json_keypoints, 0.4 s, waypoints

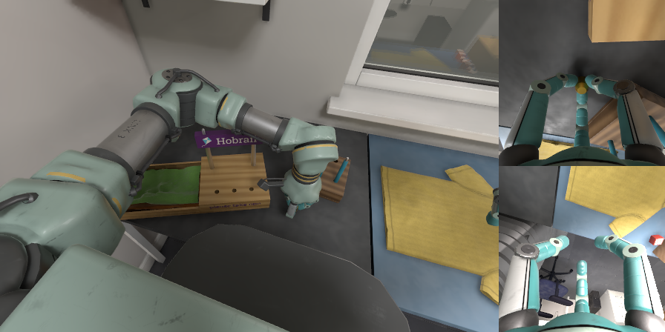R 347 -309 250, 0 0 -100, -17 -99 0, 44, tips 0 -30 147, 26 15 147, -26 15 147. L 403 4 17, 0 0 -100, 60 80 0, 14, tips 0 14 146, 13 -8 146, -14 -7 146. Base. Head 19 52. Camera 96 23 558, 58 21 -79, 33 -94 0
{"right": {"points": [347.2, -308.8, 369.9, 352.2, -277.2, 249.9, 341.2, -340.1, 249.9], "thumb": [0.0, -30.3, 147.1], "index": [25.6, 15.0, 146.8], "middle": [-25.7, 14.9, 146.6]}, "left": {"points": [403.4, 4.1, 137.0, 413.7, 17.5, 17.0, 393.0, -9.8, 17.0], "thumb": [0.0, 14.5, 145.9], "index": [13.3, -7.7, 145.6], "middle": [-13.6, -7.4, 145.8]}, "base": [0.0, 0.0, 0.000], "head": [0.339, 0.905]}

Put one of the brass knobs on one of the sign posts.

{"right": {"points": [347.4, -308.8, 369.9, 352.3, -277.2, 249.9, 341.4, -340.2, 249.9], "thumb": [0.0, -30.4, 147.1], "index": [25.7, 15.2, 146.7], "middle": [-25.8, 15.0, 146.6]}, "left": {"points": [403.7, 5.7, 169.0, 409.8, 13.5, 49.0, 397.7, -2.5, 49.0], "thumb": [0.0, 3.5, 140.5], "index": [-0.2, -0.1, 137.7], "middle": [0.2, 0.2, 137.8]}, "base": [0.0, -0.1, 0.000]}
